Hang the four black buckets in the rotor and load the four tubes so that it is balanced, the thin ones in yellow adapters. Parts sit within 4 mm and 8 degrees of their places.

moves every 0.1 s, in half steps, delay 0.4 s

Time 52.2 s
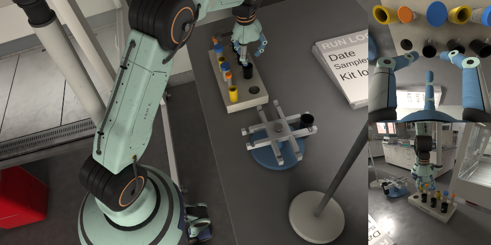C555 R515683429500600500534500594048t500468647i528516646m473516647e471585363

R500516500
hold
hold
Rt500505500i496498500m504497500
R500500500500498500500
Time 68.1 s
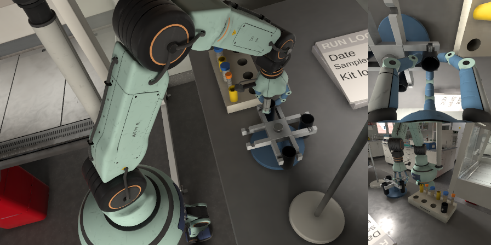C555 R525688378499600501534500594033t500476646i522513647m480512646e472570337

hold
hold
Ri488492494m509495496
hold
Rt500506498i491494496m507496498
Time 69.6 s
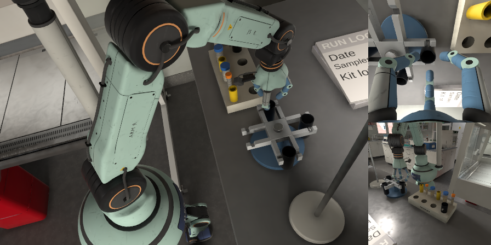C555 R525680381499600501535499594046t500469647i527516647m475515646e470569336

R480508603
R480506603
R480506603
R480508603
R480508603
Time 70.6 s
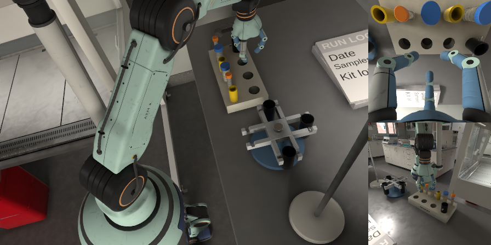C555 R514680434499600500535500594048t500468647i528516647m472516646e471585363

R487506573
R491504549
R498500523503500499500
hold
hold
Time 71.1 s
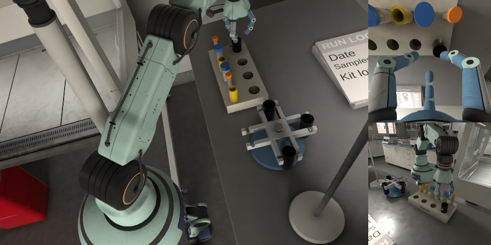C555 R509682460500600499534501594048t500468647i528516647m472516646e470607382

R500500500
hold
hold
hold
hold
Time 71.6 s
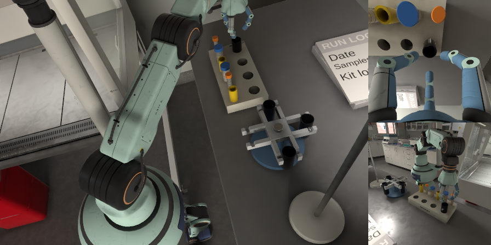C555 R508682465500600500534500594048t500468647i528516647m472516646e469617387

R500516500
R500534500
R500546500
R500550500
R501542498
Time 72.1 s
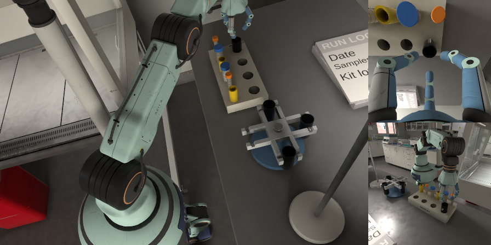C555 R508684465500600500534500594048t500468647i528516647m472516646e469617387

R501530498
R500512500
R500504500
hold
R500500500
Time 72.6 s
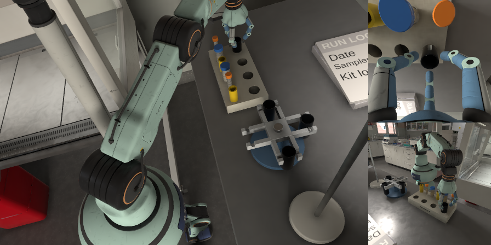C555 R508694465500600500534500594048t500468647i528516647m472516646e470619388

hold
hold
hold
hold
hold
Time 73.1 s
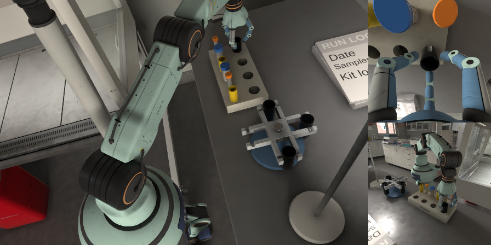C555 R508695465500600500534500594048t500468647i528516647m472516646e470620388

hold
hold
hold
hold
hold
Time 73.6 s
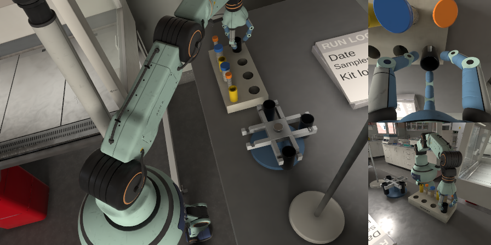C555 R508695465500600500534500594048t500468647i528516647m472516646e470619388

hold
hold
hold
hold
hold
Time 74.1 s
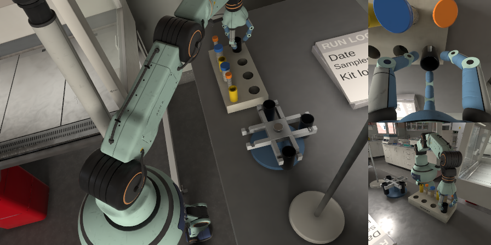C555 R508695465500600500534500594048t500468647i528516647m472516646e470619388

hold
Rt500504500i497498500m503498500
Rt500505500i496497500m504498500
Rt500505500i496497500m504498500
Rt500505500i496498500m504498500
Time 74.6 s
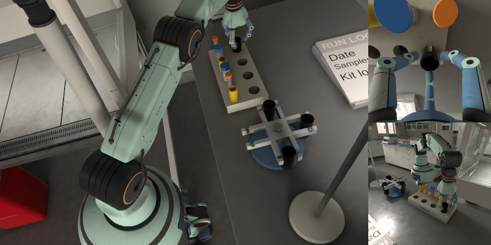C555 R508695465500600500534500594048t500468647i528516647m472516646e470619388

Rt500505500i496498500m504498500
Rt500501500i499500500m504498500
Rt500499500m504498500
Rt500504499i496497499m502498499
Rt500508497i491494496m506497497
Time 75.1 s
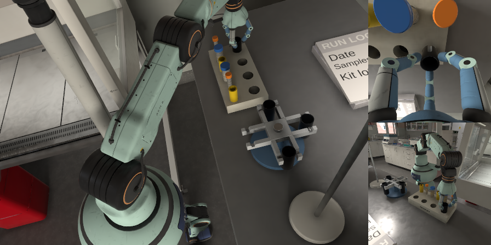C555 R508695465500600500534500594036t500475647i523514647m478513647e470619388

hold
R500498500t500508497i491494496m507496497
R500482500
R500462500500502500500i492494497
R500434500500506500500
R499410497500512500500i491494496
R499400484500524500500t500509497i490493496m509495497
R500404471500532500500i489492495m510495496
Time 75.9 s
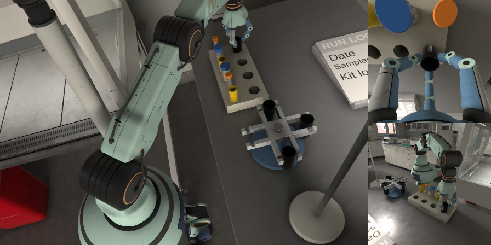C555 R508694465500600500534500594033t500476647i522513647m479512646e470619388

R500424447500536500500t500510497i488492495
R500454423500536500500
R499476405499538502500
R498494398499538502500
R499500396498538499500
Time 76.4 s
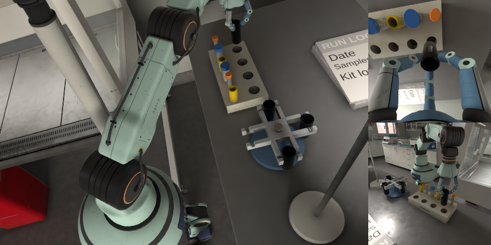C555 R508669460500600501552499585033t500476647i522513647m480512646e468603381

R499500396497536501500
R499502396499536502500
R499502396499538502500
R497500395497538501500
R499500396498538499500
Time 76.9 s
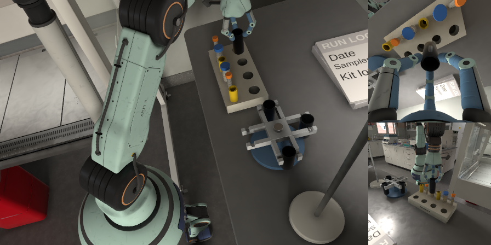C555 R508665434501600501579499561033t500476647i522514647m480512646e465578359

R499500396498538499500
R499500396499538502500t500509496i489491495
R499502396499538502500
R501502397498538499500
R500500399498538499500
